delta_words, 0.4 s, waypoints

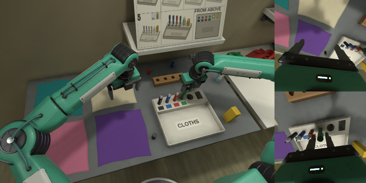R 295 668 484, -2 100 5, 97 0 26, 34. L -18 593 402, 0 100 0, 90 0 43, 110. Base. Camera 1601, 5 82 57, 100 -6 0

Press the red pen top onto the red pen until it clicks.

R up 12 away 1 L right 0 tipaway 0 B500500500
